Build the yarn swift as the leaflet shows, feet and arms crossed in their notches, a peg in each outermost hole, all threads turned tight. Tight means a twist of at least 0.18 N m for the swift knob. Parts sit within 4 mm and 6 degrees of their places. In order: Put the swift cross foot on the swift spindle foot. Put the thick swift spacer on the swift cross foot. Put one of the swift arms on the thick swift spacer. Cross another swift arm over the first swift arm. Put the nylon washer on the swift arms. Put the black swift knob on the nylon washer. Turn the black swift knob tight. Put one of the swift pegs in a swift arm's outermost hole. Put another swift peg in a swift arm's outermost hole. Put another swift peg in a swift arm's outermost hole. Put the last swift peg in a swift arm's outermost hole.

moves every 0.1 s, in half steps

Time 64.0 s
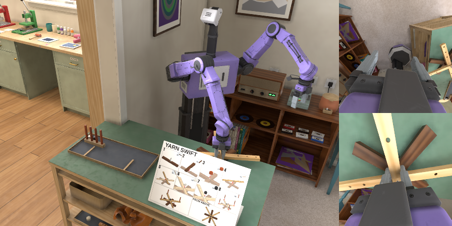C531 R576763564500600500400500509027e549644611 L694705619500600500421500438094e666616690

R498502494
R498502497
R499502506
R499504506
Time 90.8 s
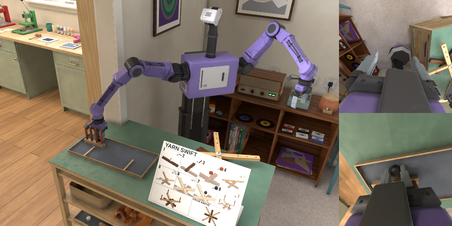C531 R400774618500600501590500456029e455656625 L694705619500600500421500438094e666616690

R500422500499500498500
R502382499499498498500
R513352494499488498500
R531342482502470499500e570394505
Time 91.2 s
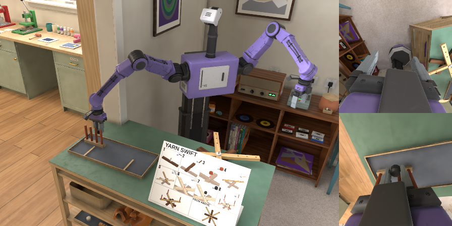C531 R401755617500600500591500459029e461645625 L694705619500600500421500438094e666616690

R558360465502442499500e582398502
R587394447502412499500e590412497
R607434434502390499500e588428496
R620464424502376499500e577442501
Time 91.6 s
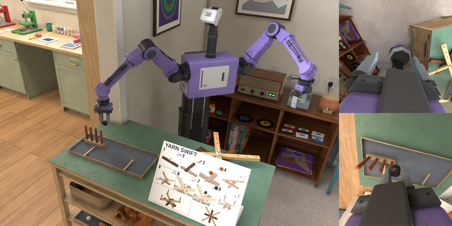C531 R414738609499600501600501505029e475630625 L694705619500600500421500438094e666616690

R625482420501372497500
R626490419501370497500e558458508
R626494422499370498500e558468501
R626494422499370498500
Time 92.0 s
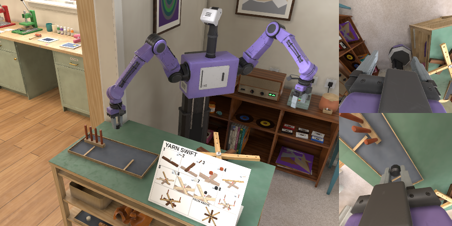C531 R434736597499600500572500569029e485623626 L694705619500600500421500438094e666616690

R627494424499370498500
R628494425500370500500
R628494430500370500500
R628496437500372500500
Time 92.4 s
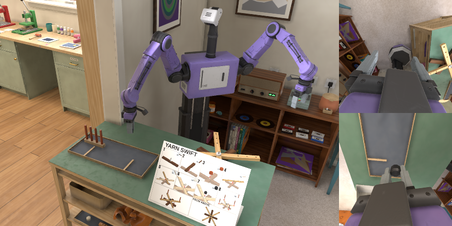C531 R455735585499600500508500600029e493619627 L694705619500600500421500438094e666616690

R629498441501372497500
R631498445501372497500
R632500451501372497500
R634500457499372498500e502498503
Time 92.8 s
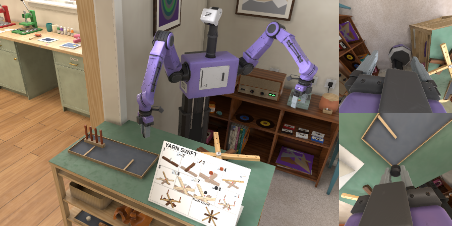C531 R476735576499600500440499580029e496617628 L694705619500600500421500438094e666616690

R634500462499372498500
R636502468499372498500
R638502474499374498500
R640504477499374498500
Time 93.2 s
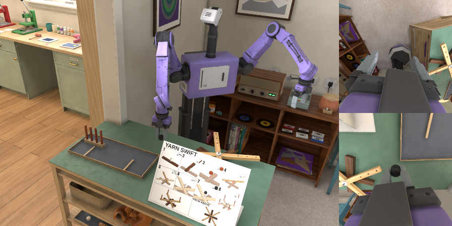C531 R495736572500600500404500529029e497617627 L694705619500600500421500438094e666616690

R641504483500374500500
R642506488500372500500e503518472
R643508494500372500500
R644508498501372497500
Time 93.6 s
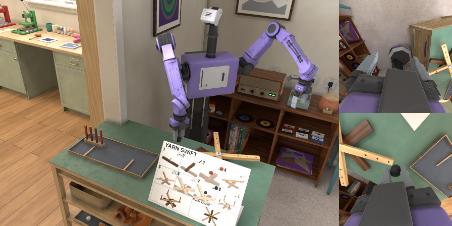C531 R518737569499600500409499459029e498620623 L694705619500600500421500438094e666616690

R646508502501374497500
R645508504501372497500
R646510506499372498500
R646510506499372498500
